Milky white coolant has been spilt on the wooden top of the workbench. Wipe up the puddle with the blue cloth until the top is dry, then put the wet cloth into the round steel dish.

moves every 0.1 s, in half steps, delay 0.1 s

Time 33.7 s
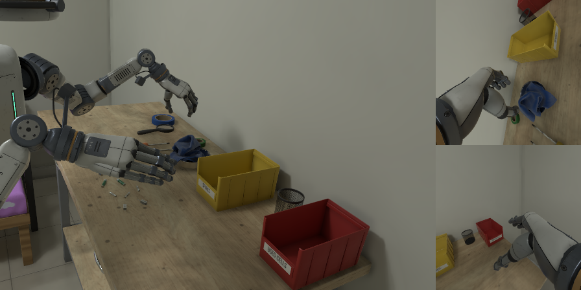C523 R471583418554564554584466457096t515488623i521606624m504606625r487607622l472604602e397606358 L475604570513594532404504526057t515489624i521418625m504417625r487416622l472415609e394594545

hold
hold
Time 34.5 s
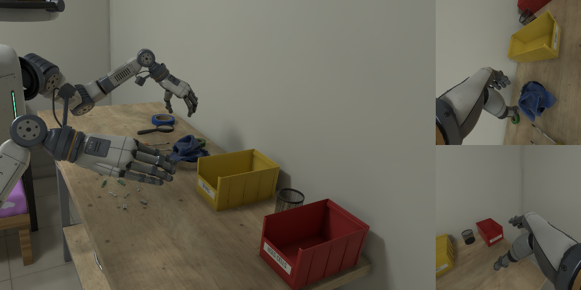C523 R471583418554564554584466457096t515488623i521606624m504606625r487607622l472604602e397606358 L475604570513594532404504526057t515489624i521418625m504417625r487416622l472415609e394594545

hold
hold
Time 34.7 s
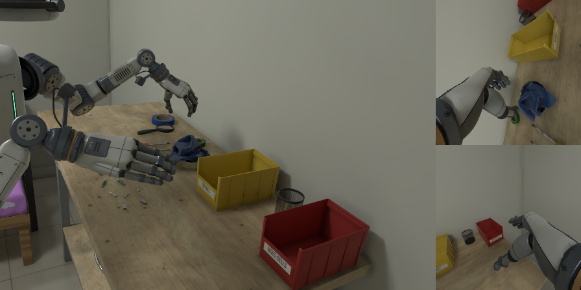C523 R471583418554564554584466457096t515488623i521606624m504606625r487607622l472604602e397606358 L475604570513594532404504526057t515489624i521418625m504417625r487416622l472415609e394594545

hold
hold
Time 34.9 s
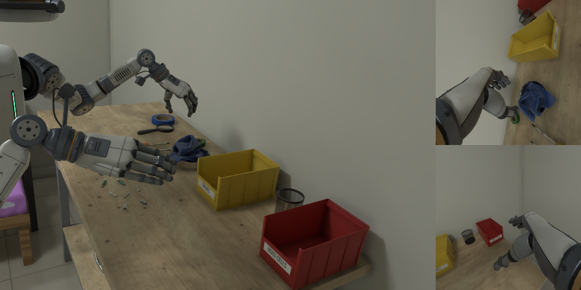C523 R471583418554564554584466457096t515488623i521606624m504606625r487607622l472604602e397606358 L475604570513594532404504526057t515489624i521418625m504417625r487416622l472415609e394594545

hold
hold
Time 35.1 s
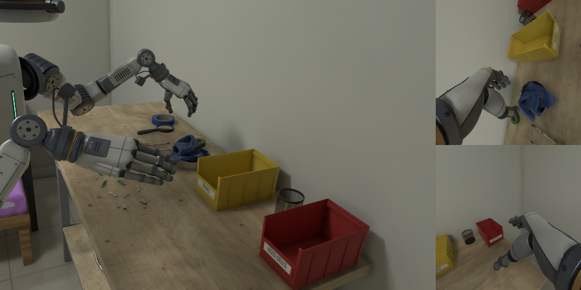C523 R471583418554564554584466457096t515488623i521606624m504606625r487607622l472604602e397606358 L475604570513594532404504526057t515489624i521418625m504417625r487416622l472415609e394594545

hold
hold
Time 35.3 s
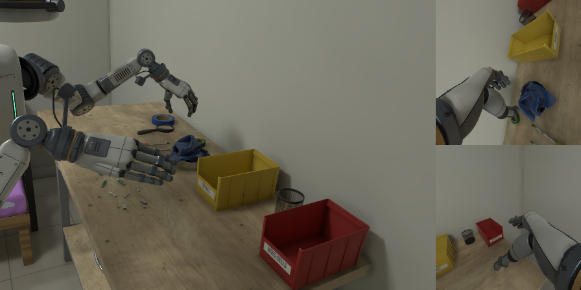C523 R471583418554564554584466457096t515488623i521606624m504606625r487607622l472604602e397606358 L475604570513594532404504526057t515489624i521418625m504417625r487416622l472415609e394594545

hold
hold
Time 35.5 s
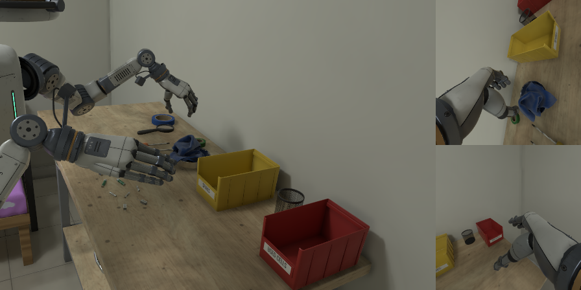C523 R471583418554564554584466457096t515488623i521606624m504606625r487607622l472604602e397606358 L475604570513594532404504526057t515489624i521418625m504417625r487416622l472415609e394594545

hold
hold
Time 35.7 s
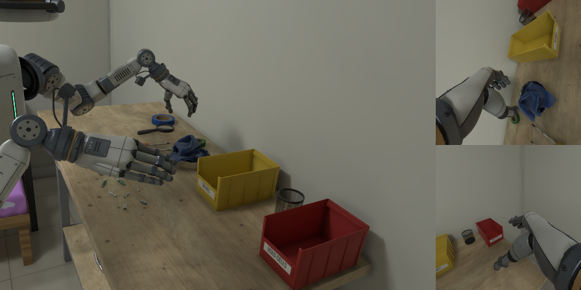C523 R471583418554564554584466457096t515488623i521606624m504606625r487607622l472604602e397606358 L475604570513594532404504526057t515489624i521418625m504417625r487416622l472415609e394594545

hold
hold
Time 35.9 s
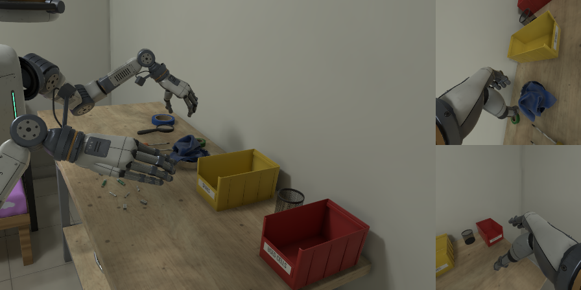C523 R471583418554564554584466457096t515488623i521606624m504606625r487607622l472604602e397606358 L475604570513594532404504526057t515489624i521418625m504417625r487416622l472415609e394594545

hold
hold
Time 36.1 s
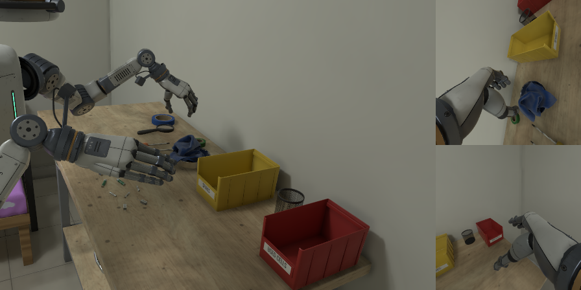C523 R471583418554564554584466457096t515488623i521606624m504606625r487607622l472604602e397606358 L475604570513594532404504526057t515489624i521418625m504417625r487416622l472415609e394594545

hold
hold
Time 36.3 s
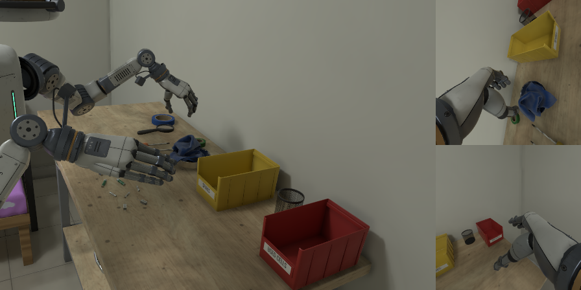C523 R471583418554564554584466457096t515488623i521606624m504606625r487607622l472604602e397606358 L475604570513594532404504526057t515489624i521418625m504417625r487416622l472415609e394594545

hold
hold
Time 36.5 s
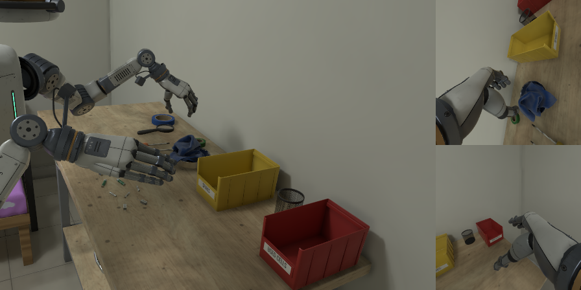C523 R471583418554564554584466457096t515488623i521606624m504606625r487607622l472604602e397606358 L475604570513594532404504526057t515489624i521418625m504417625r487416622l472415609e394594545

hold
hold
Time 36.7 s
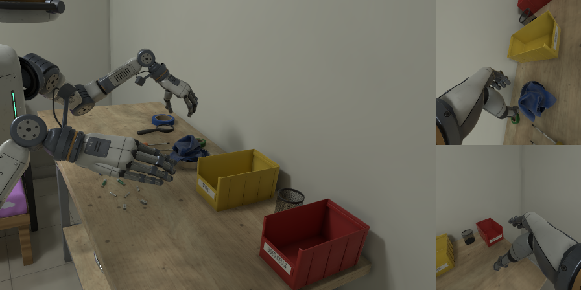C523 R471583418554564554584466457096t515488623i521606624m504606625r487607622l472604602e397606358 L475604570513594532404504526057t515489624i521418625m504417625r487416622l472415609e394594545

hold
hold
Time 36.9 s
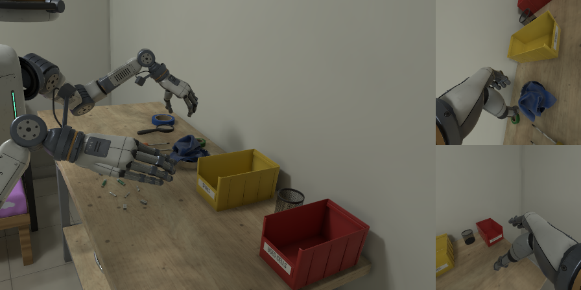C523 R471583418554564554584466457096t515488623i521606624m504606625r487607622l472604602e397606358 L475604570513594532404504526057t515489624i521418625m504417625r487416622l472415609e394594545

hold
hold
